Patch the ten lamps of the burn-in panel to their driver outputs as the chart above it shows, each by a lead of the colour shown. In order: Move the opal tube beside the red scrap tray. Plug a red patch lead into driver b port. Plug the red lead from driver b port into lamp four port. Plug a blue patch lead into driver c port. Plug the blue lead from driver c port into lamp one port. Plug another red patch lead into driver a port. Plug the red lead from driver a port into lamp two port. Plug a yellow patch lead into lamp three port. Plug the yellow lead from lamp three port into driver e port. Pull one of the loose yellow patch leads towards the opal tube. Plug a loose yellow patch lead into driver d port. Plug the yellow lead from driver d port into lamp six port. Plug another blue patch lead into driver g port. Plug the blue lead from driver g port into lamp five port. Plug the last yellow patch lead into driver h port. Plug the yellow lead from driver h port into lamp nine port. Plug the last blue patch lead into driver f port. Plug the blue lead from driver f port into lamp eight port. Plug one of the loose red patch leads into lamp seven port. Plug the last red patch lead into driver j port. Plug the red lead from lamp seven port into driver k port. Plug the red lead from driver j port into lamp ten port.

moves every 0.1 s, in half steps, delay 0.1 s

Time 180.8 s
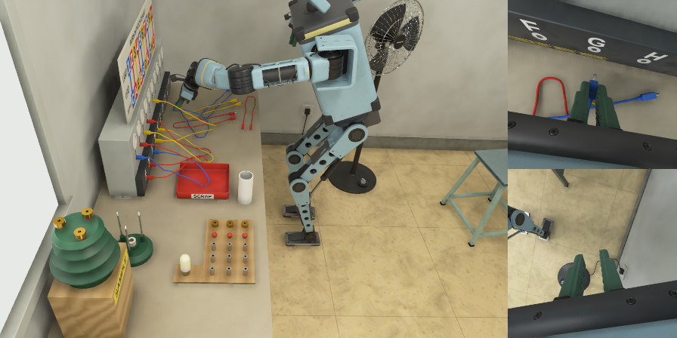C539 R564754833479597488450500587021e639666814 L423764674450586499499500600011e496693617

hold
hold
hold
L488500496
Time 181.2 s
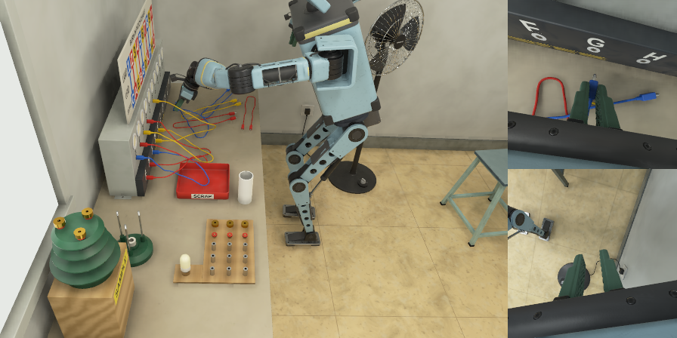C539 R564754834479597488450500587021e639666814 L423764674450587499499500600011e496693617

L476502489
L473502491
L475502494
L479500497
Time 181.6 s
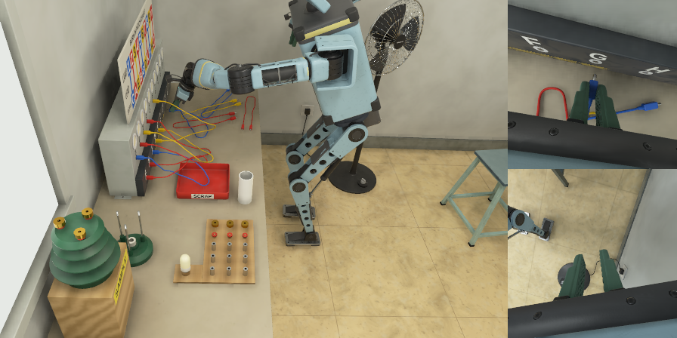C539 R564754833479597488450500587021e639666814 L419765672450587499499500600011e495694619

L483500499
L484500501
L484500501
L484500501
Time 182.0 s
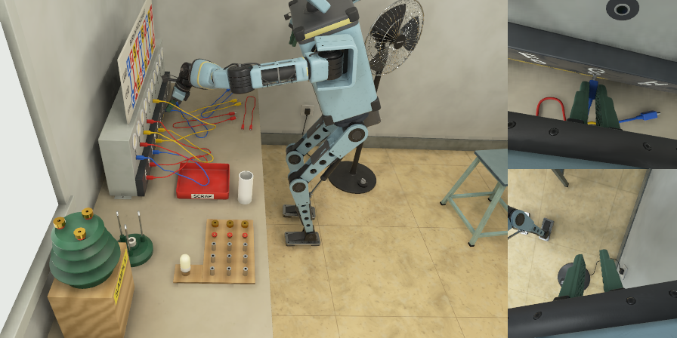C539 R564754833479597488450500587021e639666814 L414765671450587499499501600011e495695622

L483498503
L482498502
L480498503
L483498503502500503500
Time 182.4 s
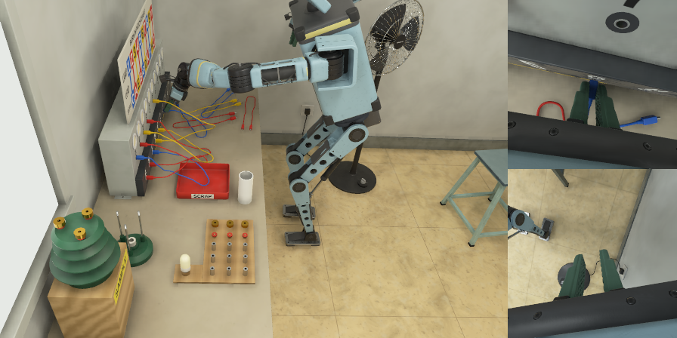C539 R564754833479597488450500587021e639666814 L412765671451587499498501600011e495696624

hold
hold
hold
L497498502e499492494
L504500502e499490487
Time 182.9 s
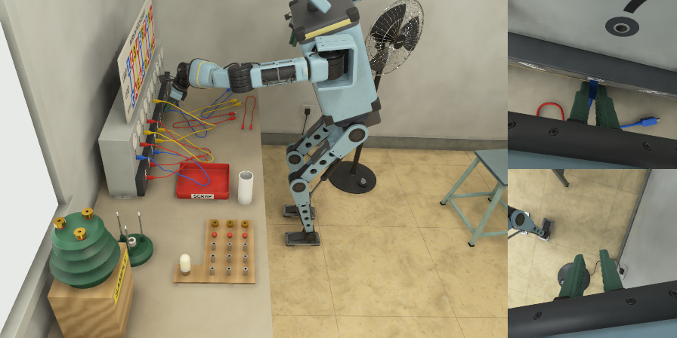C539 R564754833479597488450500587021e639666814 L412765671451587499498501600011e495696625

L507500503
hold
hold
L500498500500500500500
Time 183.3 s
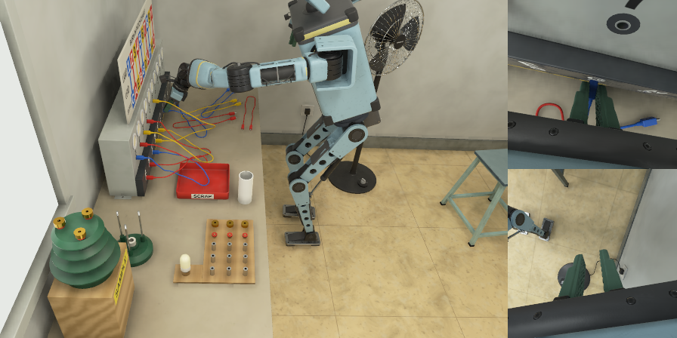C539 R564754833479597488450500587021e639666813 L412765671449586499498500600011e495695623

hold
hold
hold
L500500500
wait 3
L500500500500500500515
L500500500500500500511
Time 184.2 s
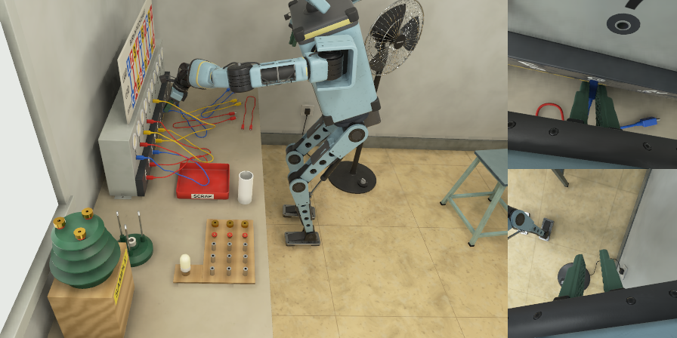C539 R564754834479597488450500587021e639666813 L412765671450586499498500600011e495695623

hold
hold
hold
L514490500
L534474502500502500500
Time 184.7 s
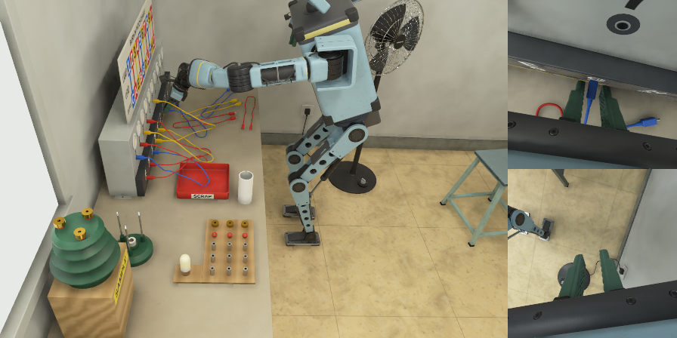C539 R564754834479597488450500587021e639666813 L412765671450586499498500600022e495695624

L553454502502510499500
L567442501501520497500
L570438506499534498500e514454432
L563442518500544500500e515456444
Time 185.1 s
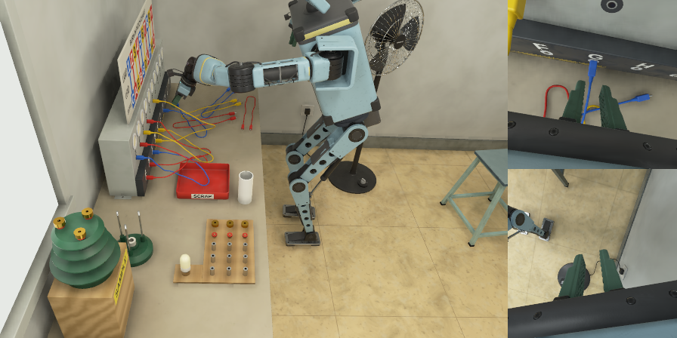C539 R564754834479597488450500587021e639666813 L423756672450586503506500600022e496689612

L548450536502548499500
L532462555501552497500
L514474569501552497500
L502486574502552499500
